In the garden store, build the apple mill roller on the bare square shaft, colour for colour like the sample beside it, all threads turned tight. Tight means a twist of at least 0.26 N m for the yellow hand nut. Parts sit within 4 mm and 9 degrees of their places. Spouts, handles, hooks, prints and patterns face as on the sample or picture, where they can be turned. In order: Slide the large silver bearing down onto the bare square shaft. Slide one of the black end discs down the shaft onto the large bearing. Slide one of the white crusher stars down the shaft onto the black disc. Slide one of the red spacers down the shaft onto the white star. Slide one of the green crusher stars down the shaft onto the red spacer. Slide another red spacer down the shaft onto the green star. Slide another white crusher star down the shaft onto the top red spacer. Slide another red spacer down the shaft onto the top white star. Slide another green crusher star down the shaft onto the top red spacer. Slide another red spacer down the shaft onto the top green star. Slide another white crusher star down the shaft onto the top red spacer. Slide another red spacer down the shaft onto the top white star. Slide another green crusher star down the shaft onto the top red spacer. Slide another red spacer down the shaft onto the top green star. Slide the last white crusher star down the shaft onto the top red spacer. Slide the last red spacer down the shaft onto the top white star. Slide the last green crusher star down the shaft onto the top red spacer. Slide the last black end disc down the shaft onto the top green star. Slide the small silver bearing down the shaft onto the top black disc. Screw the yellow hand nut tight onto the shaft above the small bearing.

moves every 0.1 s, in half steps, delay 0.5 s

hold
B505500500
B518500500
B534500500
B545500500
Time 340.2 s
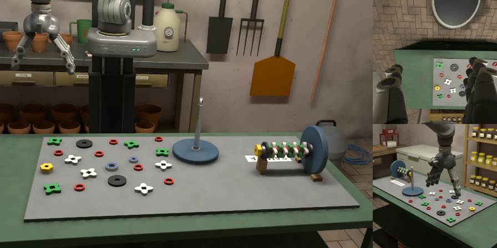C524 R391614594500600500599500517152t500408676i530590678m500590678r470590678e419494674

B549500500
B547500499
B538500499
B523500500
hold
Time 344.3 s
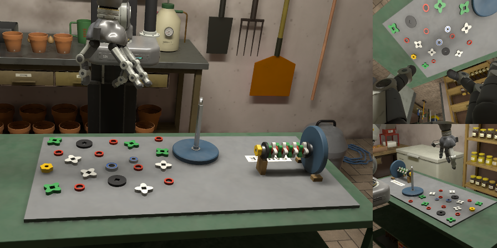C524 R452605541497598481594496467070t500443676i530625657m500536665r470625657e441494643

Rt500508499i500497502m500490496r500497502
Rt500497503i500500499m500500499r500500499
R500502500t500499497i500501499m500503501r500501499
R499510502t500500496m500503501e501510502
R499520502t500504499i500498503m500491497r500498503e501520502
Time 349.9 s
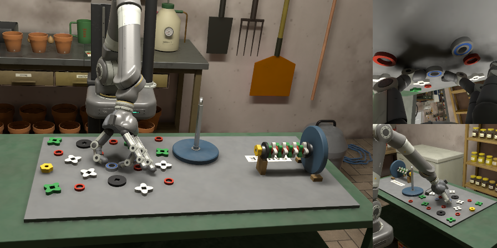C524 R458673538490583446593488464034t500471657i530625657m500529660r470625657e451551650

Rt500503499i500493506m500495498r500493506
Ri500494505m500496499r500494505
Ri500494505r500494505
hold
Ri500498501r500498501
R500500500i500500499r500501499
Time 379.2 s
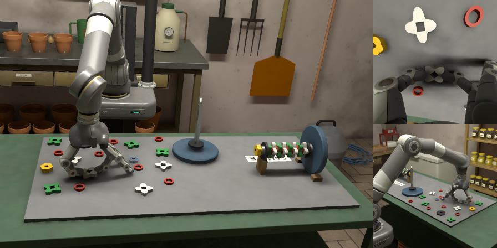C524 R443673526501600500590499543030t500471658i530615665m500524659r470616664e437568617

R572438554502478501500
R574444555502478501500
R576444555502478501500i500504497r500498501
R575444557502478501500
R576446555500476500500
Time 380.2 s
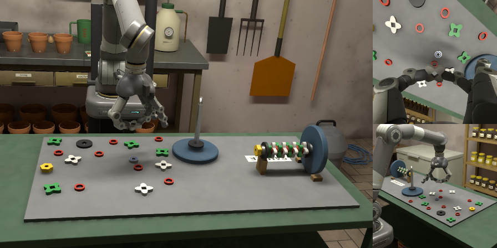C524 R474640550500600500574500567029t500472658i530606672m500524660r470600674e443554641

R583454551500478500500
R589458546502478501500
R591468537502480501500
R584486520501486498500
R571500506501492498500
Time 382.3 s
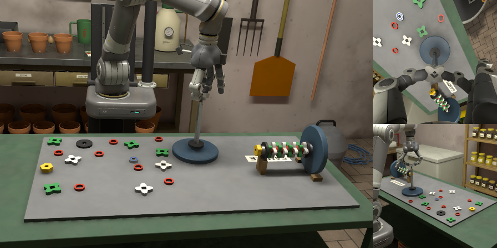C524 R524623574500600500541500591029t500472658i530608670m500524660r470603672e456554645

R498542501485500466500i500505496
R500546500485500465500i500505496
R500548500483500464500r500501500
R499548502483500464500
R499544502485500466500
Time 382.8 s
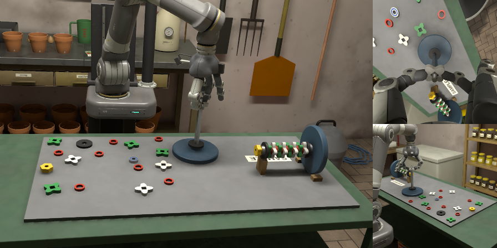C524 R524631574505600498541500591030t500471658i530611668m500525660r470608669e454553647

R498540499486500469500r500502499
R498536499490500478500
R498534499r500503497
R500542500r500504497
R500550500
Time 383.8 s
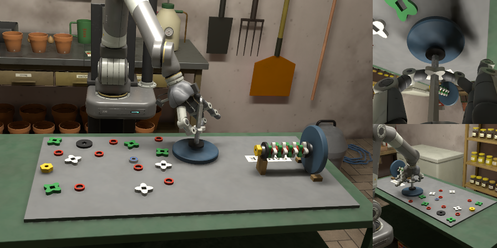C524 R525656573550583477541500591031t500471658i530611668m500526661r470613667e443548659

Rt500499500i500501500m500501500
Rt500498500m500502500
Rt500496500m500504500
Rt500497500
hold
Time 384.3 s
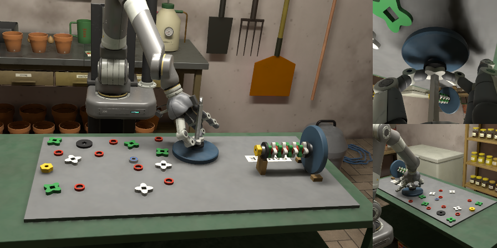C524 R525663574550583478541500591031t500471658i530611668m500526661r470616664e443549655

Rt500498500
hold
Rm500502501
hold
hold
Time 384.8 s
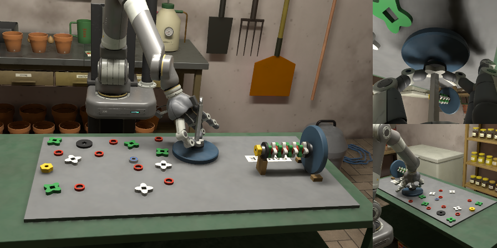C524 R525664573550583477541500591037t500468657i530611668m500529660r470616664e443549655

Rm500502501
R500498500
R495490503
R488482507t500501500
R472480519i500507495r500503497
R465486534i500514488m500498499r500508493
R485492560t500504499i500512490m500493497r500507494
R508498581501500502500t500501500i500509492m500498499r500508493
R522500588503502505500t500505499i500504496m500493497r500503497
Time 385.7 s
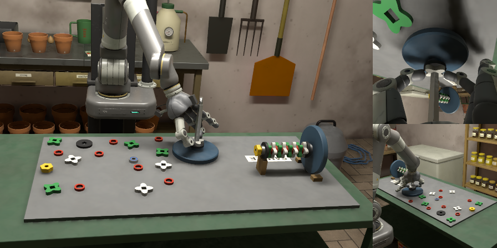C524 R524662574550583478541500591040t500467657i530611668m500530661r470616664e443548656

R523500578504502507500t500499501i500505495m500501501r500503497
R514500544t500502500i500503497m500495499r500501499
R503500511t500500501i500503497m500503502r500505496
hold
R500500500500500500500i500503497
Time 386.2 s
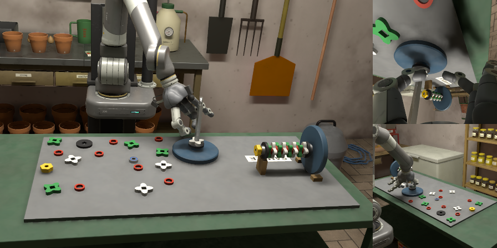C524 R521660589549584477541500591034t500469657i530620661m500527659r470622660e441545670

hold
Ri500505496
hold
R498500499502500501500i500506495
R494502500503500503500i500505496
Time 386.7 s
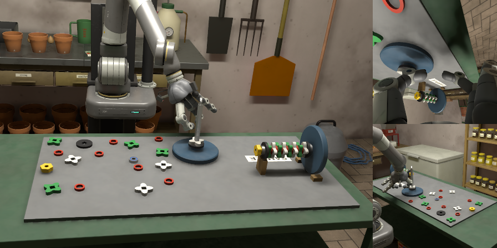C524 R523660597547586478542500591033t500471658i530617664m500526660r470624658e441545677

R489504501507500504500i500504496
R484504504512500508500i500503497
R476506503513502512500
R468508501515504515500
R459510498517506520500
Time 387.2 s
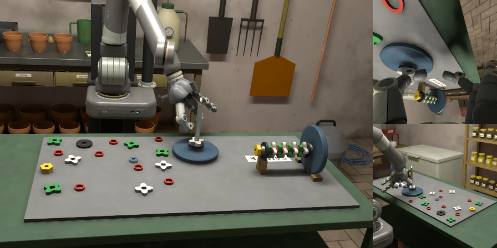C524 R523660597546586479542500591033t500471658i530621661m500527660r470625657e441545677

R452510494516506523500
R444510492516508525500
R440506491513512527500e511504482
R439504487511514528500
R432500484509516532500
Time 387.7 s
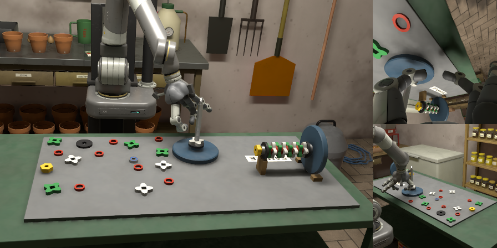C524 R516662599537592489544493589033t500471658i530624657m500527660r470625657e441545674

R428498481507516533500
R452498486504512522500
R471498492502508515500
R485498496502504509500
hold
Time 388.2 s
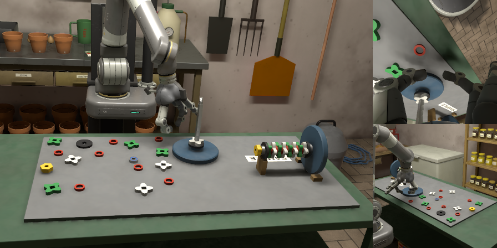C524 R502664597517599498553493584033t500471658i530624657m500527660r470625657e442546669

hold
hold
R499510502
R499522502
R501538502
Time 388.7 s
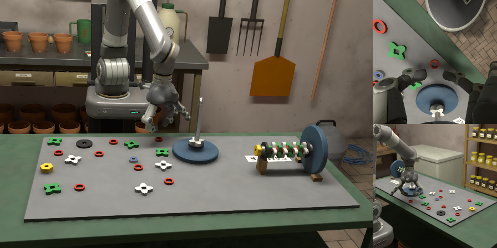C524 R491663594500600500561500579033t500471658i530624657m500527660r470625657e444546666

R501550502499500502500
R499542502
R500526500t500504500m500495500
R500512500t500505500
Rm500495500
Rt500503500m500495500
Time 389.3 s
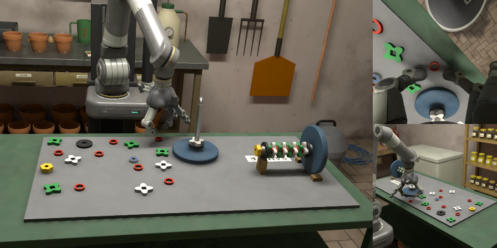C524 R491668594500600500561500579033t500471658i530624657m500527660r470625657e445547664

Rt500499499m500498499r500499500
Rt500501498i500497503m500496497r500497503
Ri500493506m500496497r500493506
Rt500503499i500493506m500495498r500493506
R500496500i500494505m500496499r500493506
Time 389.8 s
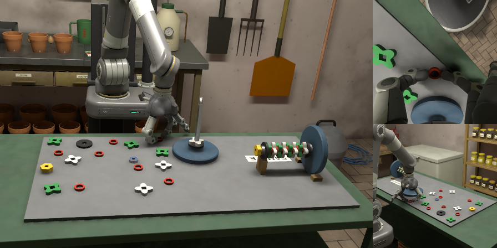C524 R491675594499600500561500579026t500474658i530624657m500523660r470625657e447548661

R500488500i500493505r500493505
R500476500t500503499r500494504
R505458497i500494504m500496499r500496503
R514440494500502500500i500493504r500494504
R524424490500506500500t500503499i500493504
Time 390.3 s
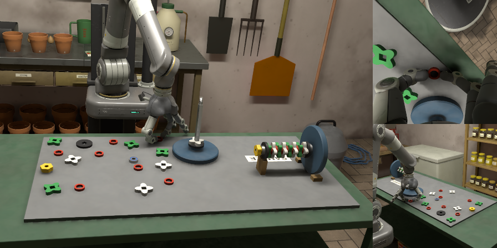C524 R491675594499600500561500579024t500474657i530619662m500521659r470619662e447548661

R532414489500510500500i500494503r500497502
R538410484500512500500i500496502r500498501
R542412483502514501500
R545416482502514501500
R548416478500512500500i500501500r500499500
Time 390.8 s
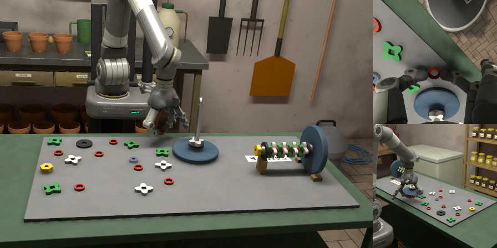C524 R494663593500600500562500579024t500474658i530608669m500521660r470609669e445546666

R551418475500512500500
R554422472500514500500r500499500
R557432462500514500500
R556446458502512501500
R550470456502508501500
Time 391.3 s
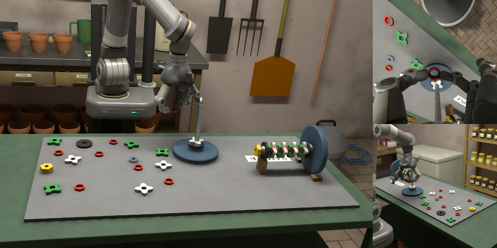C524 R505639589500600500571500571023t500474658i530603672m500521660r470606671e446547664

R541490460500504500500
R527500472498502499500
R513504485
R504502493
hold
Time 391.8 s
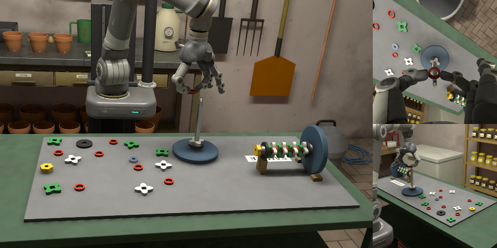C524 R518620581500600500578500562023t500474658i530605671m500521660r470604671e454550655

hold
hold
R498504499
R498508499
R498512499
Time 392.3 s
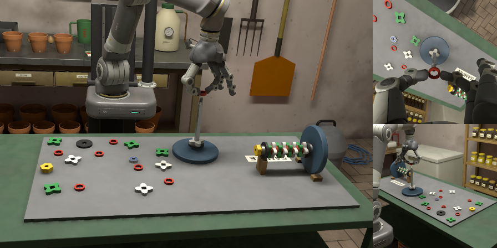C524 R525619574500600500580500560023t500474658i530605671m500521660r470605671e459554648

R498516501
R498524499
R500528500
R500528500
R500528500499500498500
R499532502488500490500
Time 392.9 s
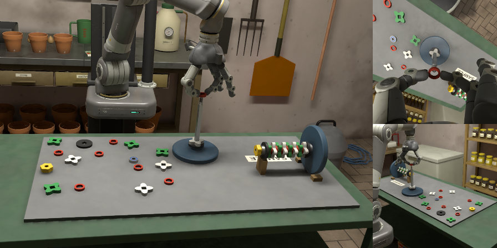C524 R524621574500600500580500561023t500474658i530605671m500521660r470605671e459554648

R497538503476500483500
R494540505469500477500m500496499r500501500
R495546503469500477500
R496550501469500477500
R498550501469500477500
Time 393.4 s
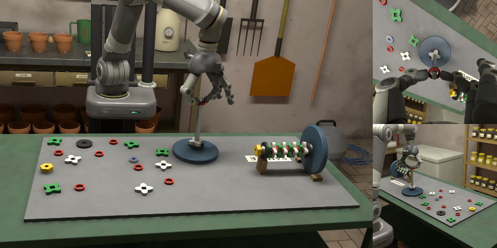C524 R524629574500600499580500561023t500474658i530605671m500521660r470605671e458554648

R496544501469500477500
R496542501471500477500
R498540501481500486500
R498540499
R498544499
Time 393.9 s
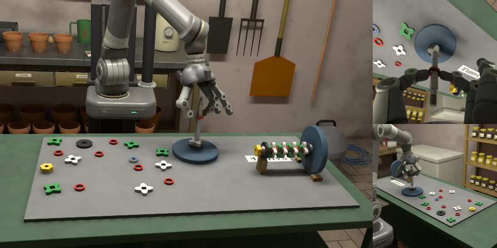C524 R524643574521594471580501560022t500475658i530605671m500520660r470606671e447547665

R498544499
R498532499
R498520499m500497499
R498510499t500501500m500499500
Rt500499500m500501500
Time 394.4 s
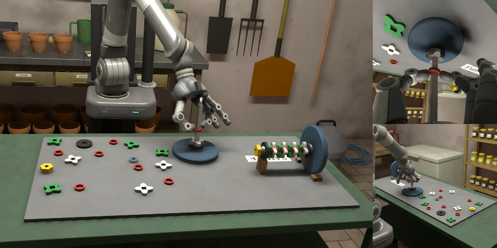C524 R524653574532584457580501560022t500475658i530605671m500520660r470606671e445546668

Rt500497500m500502500
Rt500496500m500503500
R500500500t500496500m500504500
hold
Ri500508495r500508495
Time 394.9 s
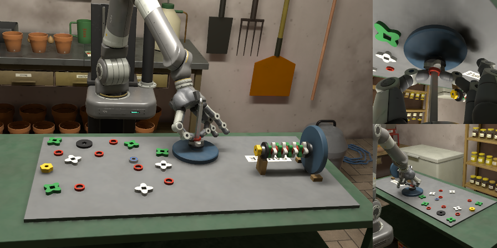C524 R524661574532584457580501560022t500475658i530605671m500521660r470606671e447547665

Ri500514491r500513491
Ri500515489m500501499r500514490
Ri500511491r500511492
Rm500501500r500507494
Ri500503497
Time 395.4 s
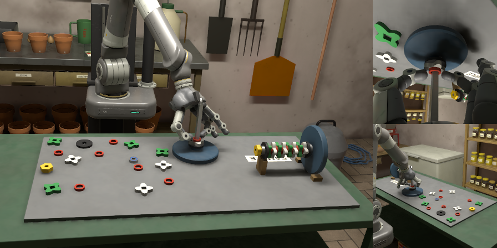C524 R524661574532584457580501560031t500471657i530605671m500526661r470606671e447547665

Rr500503497
Ri500503497r500504496
R500498500t500497500m500504500
R495490503r500505496
R488482507i500506495r500503497
